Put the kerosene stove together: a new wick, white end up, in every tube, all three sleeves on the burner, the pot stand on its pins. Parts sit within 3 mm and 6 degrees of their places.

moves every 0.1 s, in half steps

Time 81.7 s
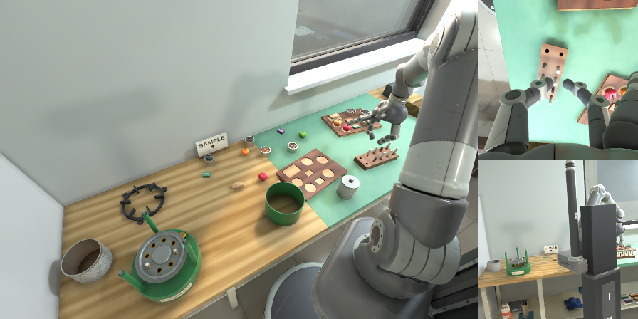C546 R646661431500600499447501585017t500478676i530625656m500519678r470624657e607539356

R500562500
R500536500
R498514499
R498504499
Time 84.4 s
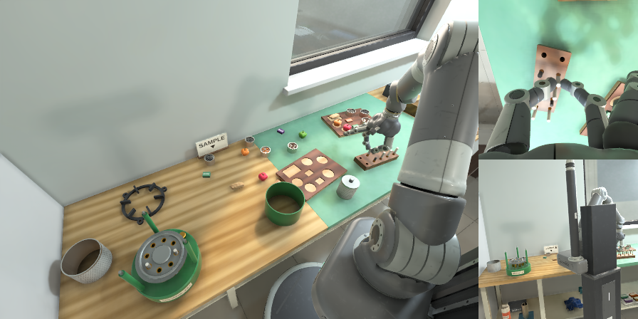C546 R646672430499600501447499585004t500485676i530621660m500513678r470621660e609543360

R500464500502500501500i500492506r500492506
R500456500t500511495i500492506r500492506
R496438498i500492506r500492506
R494416499i500492505r500492505
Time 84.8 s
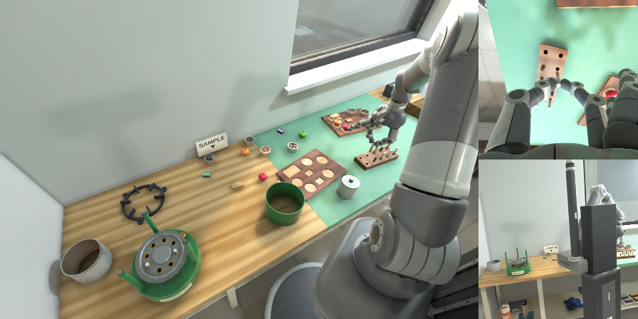C546 R646660430499600502447498585004t500486675i530612667m500513678r470612667e608539356

R485402499i500492505r500492505
R474398498i500492505r500492505
R458402495i500492505r500492505
R442410492i500492505r500492504
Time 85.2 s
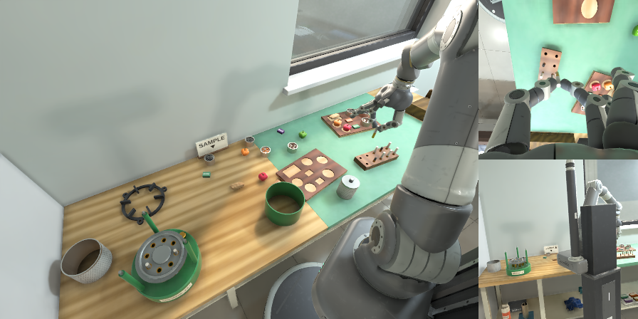C546 R640641430499600502447497585004t500486675i530603672m500513678r470603672e602531347

R423430489497502501500
R409450486i500497501r500495502
R399472484
R394488479
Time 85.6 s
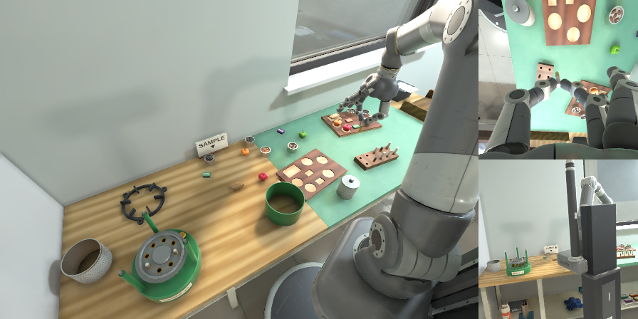C546 R618629426499600502448498585004t500486675i530597675m500513678r470596675e594524337

R393498477499502502500i500497501r500498501
R394500475499504502500
R395500473500504500500
R394500470
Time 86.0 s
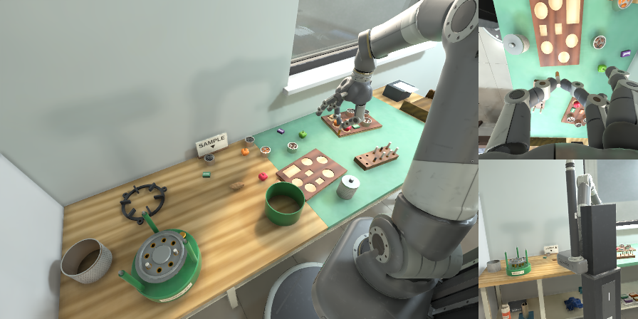C546 R595629420499600502450498587004t500486675i530595676m500513678r470595676e587521330

R395500469500502500500
R396500467499504502500
R396500462
R397500461499502502500
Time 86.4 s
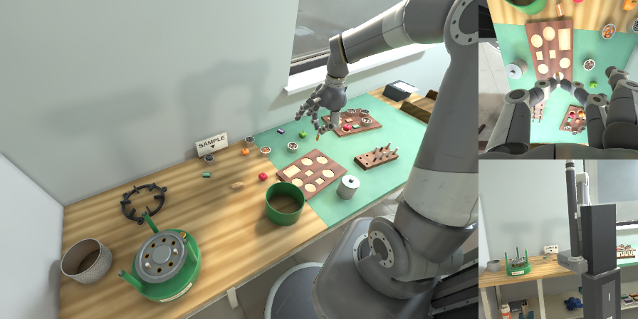C546 R572629413499600502452498588004t500486675i530595676m500513678r470595676e583518323

R399500460500504500500
R400500458
R400500453499502502500
R401500452499502502500
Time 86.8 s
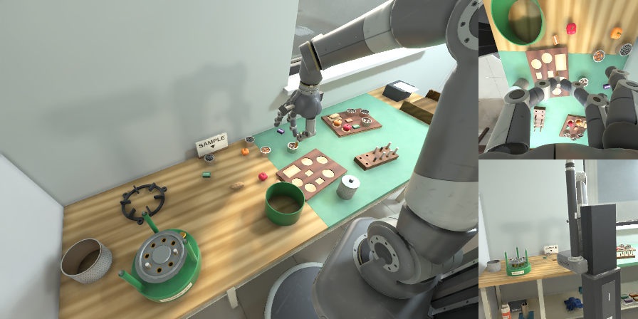C546 R550629403499600502454498589004t500486675i530595676m500513678r470595676e579517318

R404498451499504502500
R405500449
R407500445500502500500
R407500444500502500500
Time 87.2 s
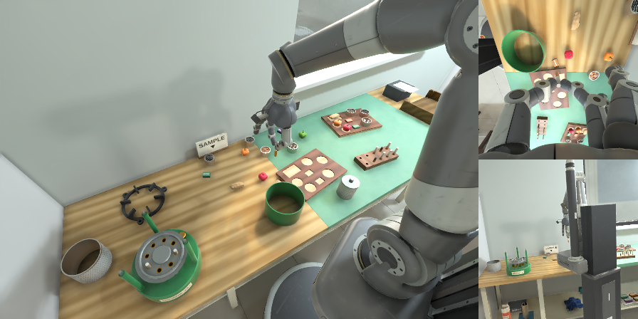C546 R529629391500600502456498590004t500486675i530595676m500513678r470595676e576517314

R407500439499504502500
R410500438
R413498437499502502500
R412498435499502502500
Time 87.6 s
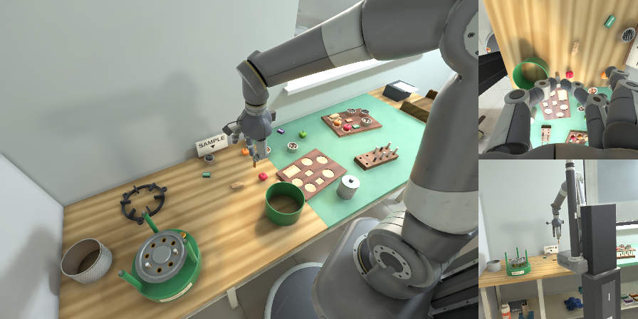C546 R509628377499600502458498591004t500486675i530595676m500513678r470595676e573517313

R414500431499502502500
R418502431500504500500
R419500429
R418500426499502502500
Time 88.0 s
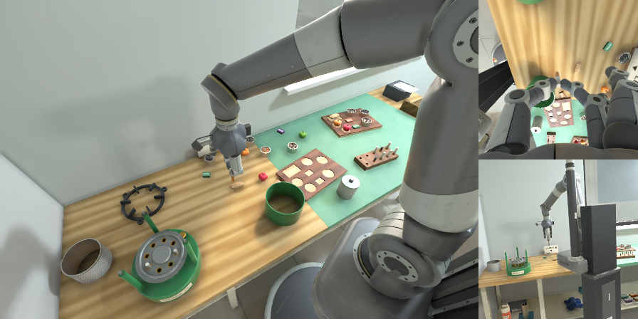C546 R490629362500600502460498592004t500486675i530595676m500513678r470595676e568518313

R422500424499502502500e476508508
R424500423499504502500
R426500424
R427500417499502502500
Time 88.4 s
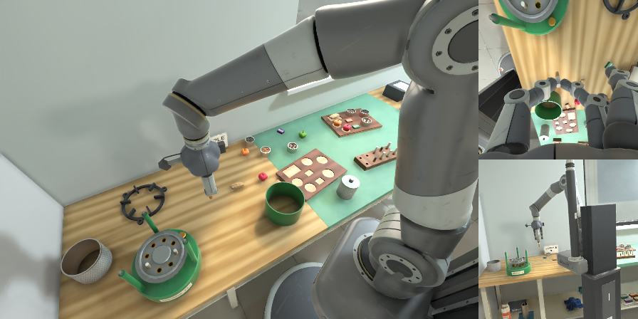C546 R473629344499600502462498593004t500486675i530595676m500513678r470595676e561520314

R429500418
R430500416500502500500
R432500416500502500500
R434500412
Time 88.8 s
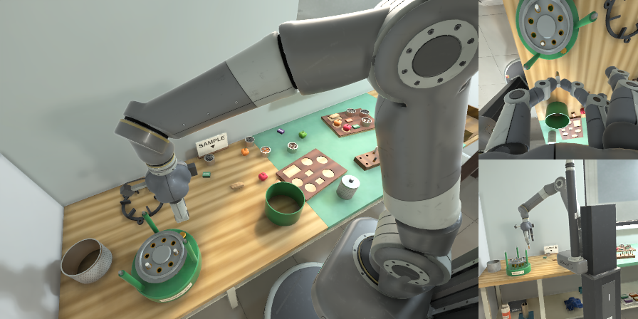C546 R458629326500600502464498593004t500486675i530595676m500513678r470595676e551523314

R437504411
R438512412499500502500
R441528416
R448546424
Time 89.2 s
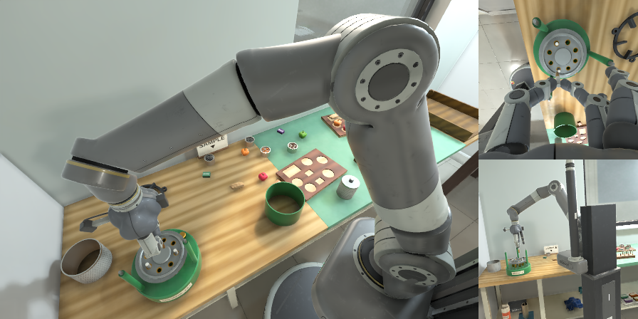C546 R445633307500600502464498593004t500486675i530595676m500513678r470595676e539528311

R464562442
R478570463
R488556483
R497534496
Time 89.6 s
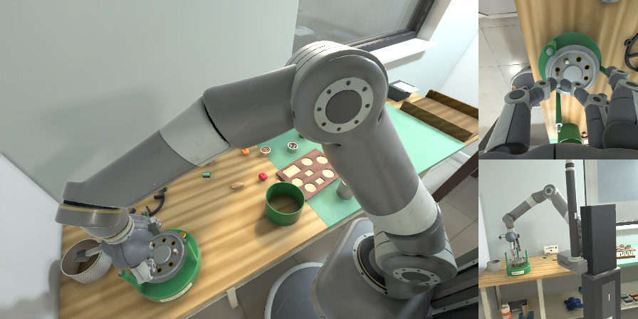C546 R440646299499600502464498593004t500486675i530595676m500513678r470595676e529534310

R502516501
Rt500510496m500482492
R500500500500502500500
hold
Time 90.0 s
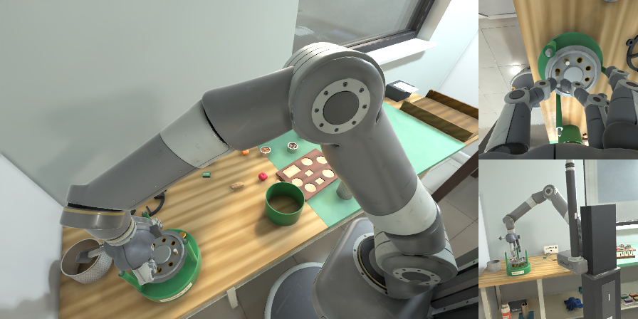C546 R440647299499600502465498593004t500486675i530595676m500513678r470595676e529535310

hold
hold
R499504497504500502500t500517493i500503499m500472486r500503499
R497510496507500504500t500525487m500461476
R499510497t500526486i500501500m500460475r500501500
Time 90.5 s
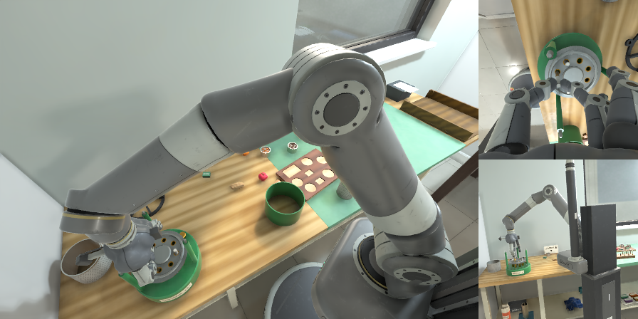C546 R440648299498600505465495593003t500486675i530597675m500512677r470597675e528535309

R500510500i500498500r500498500e497502505
R502512501i500498501r500498501e496504509
R502516501t500525487
R501522498
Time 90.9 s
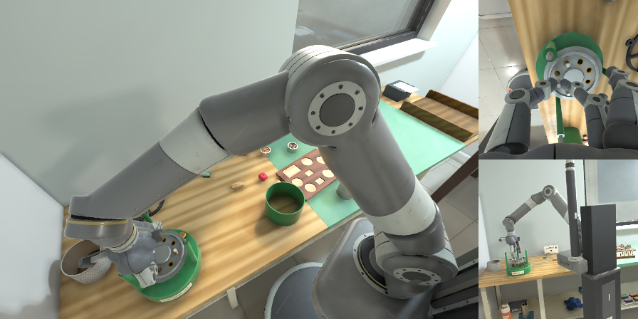C546 R440651299498600505465494593002t500487675i530596676m500512677r470596676e527536310

R500528500
R500532500
R500532500
R500526500
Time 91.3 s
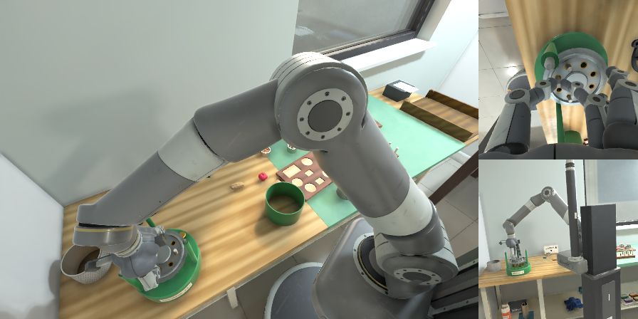C546 R440657299498600505465494593002t500487675i530595676m500512677r470595676e525538310

R500518500
R500510500
hold
hold
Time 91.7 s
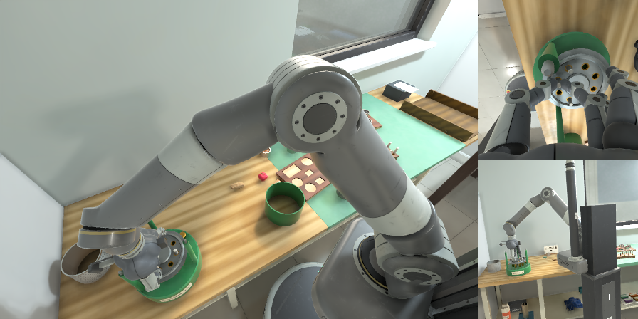C546 R440660299498600505465494593002t500487675i530595676m500513677r470595676e524538310

R501502498t500513495m500478490
R501500498t500499500m500499500
Rt500498500m500501500
R501496498t500497500m500502500
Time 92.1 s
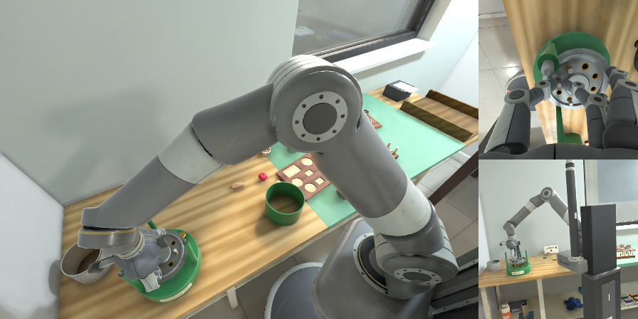C546 R440659299498600505465494593006t500486675i530595676m500516678r470595676e524538310

R500488500t500496500m500502499
R499478502t500495500m500502499
R497476510
R494480517t500497500i500512494r500512494
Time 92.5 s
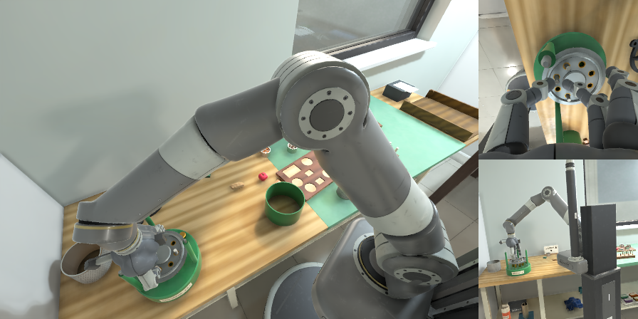C546 R439655300498600505465494593013t500482675i530596676m500518677r470596676e526537310

R493490523t500498501i500517491r500517491
R494500522t500498501i500520487m500501501r500520487
R496512513i500516488r500516488
R498520504r500510492
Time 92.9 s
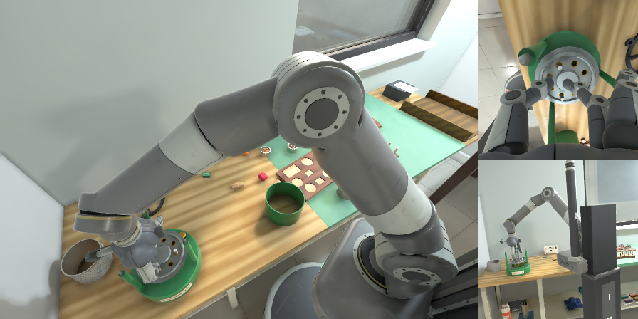C546 R438656304498600505465494593016t500479676i530615665m500519678r470615665e525538312

R499518502t500499500i500510492r500510492
Ri500509492r500508493
R499508502502500501500i500505496r500504497
Rt500499501i500504496
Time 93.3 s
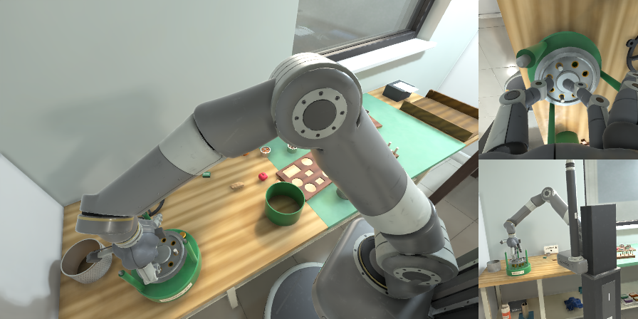C546 R438657303497600505464494593016t500479675i530622660m500519678r470623659e525538312

Ri500503497r500500499
R499504502i500501499
R499490502
R501468503r500501500
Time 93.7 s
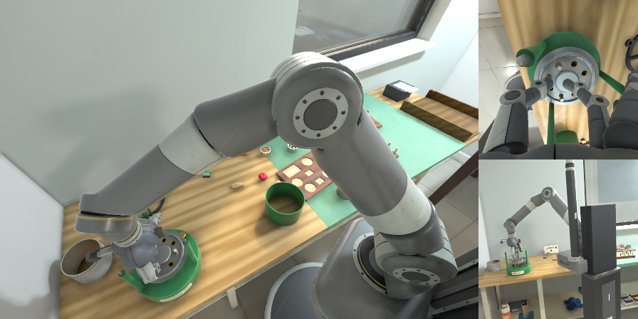C546 R438655304498600505465494593017t500478676i530624658m500519678r470623658e525538312

R503436504
R504410506r500501500
R507398512i500501499
R512396521
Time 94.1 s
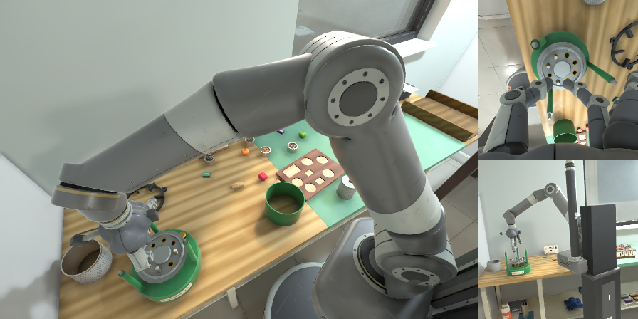C546 R439635306497600506465494593017t500478676i530624658m500519678r470623659e532532310

R518400536r500502498
R526408546r500502498
R534422561499498497500
R544440575
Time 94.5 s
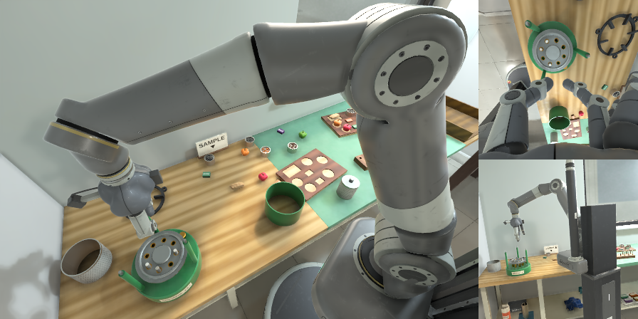C546 R446616317497600505464494593017t500478676i530624657m500519678r470622659e543526310

R549464586500498500500r500503497
R556482590500496500500
R561492590499494497500
R562498591
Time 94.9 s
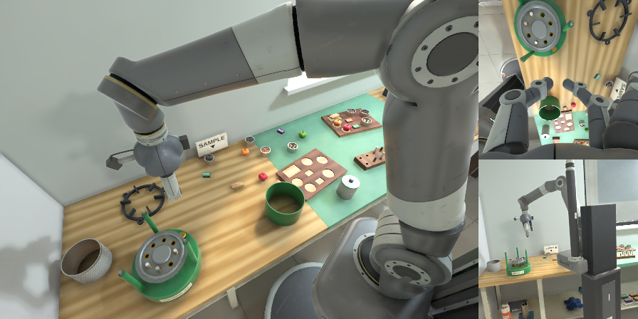C546 R458613337497600505461495592017t500478676i530624657m500519678r470622659e553522312

R563500589501496498500
R564500587501494498500
R568500584500492500500
R570500584500492500500
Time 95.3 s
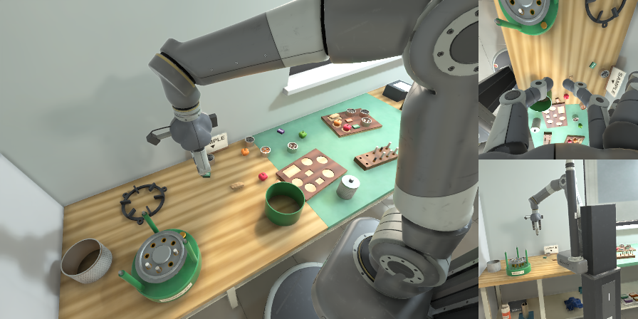C546 R473613356497600504456495590017t500478676i530624657m500519678r470622659e561519313

R573500583499494497500
R574500581499494497500
R576502577501492498500
R579498574501492498500
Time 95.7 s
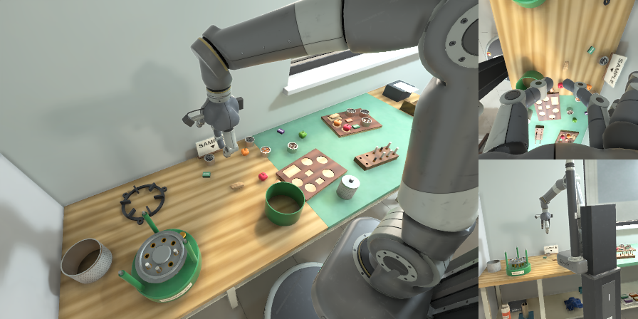C546 R490613374497600504451495587017t500478676i530624657m500519678r470622659e567518314

R583498572500494500500
R584502570498494499500
R585500568499494497500
R586498565501494498500
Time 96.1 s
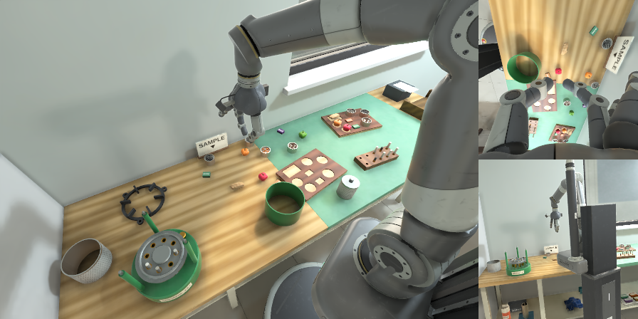C546 R508613389498600503447496584017t500478676i530624657m500519678r470622659e572517315

R588500561501492498500
R592500558501492498500
R593500556498494499500
R594500553498494499500
